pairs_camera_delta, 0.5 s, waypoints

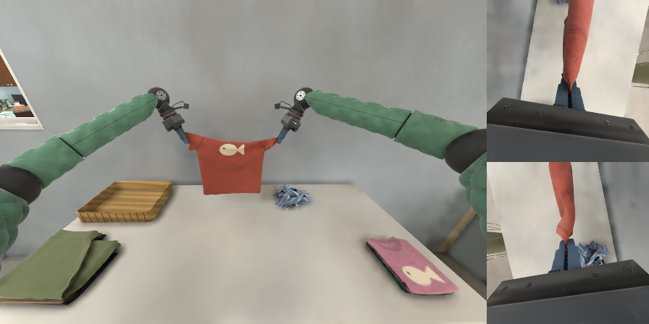R 168 -101 770, -44 81 39, 0 -43 90, 3. L -270 -101 770, 43 81 39, 0 43 -90, 3. Base. Head 0 25. Camera 1457, 0 -90 -43

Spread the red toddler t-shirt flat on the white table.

R: position x=+23 y=+50 z=+45 rotation rx=+0.0 ry=+3.1 rz=-5.5 grip=-2 | L: position x=+24 y=+49 z=+45 rotation rx=+0.2 ry=-3.0 rz=+5.8 grip=+1 | base forward=+0 left=+0 turn_left=+0.0
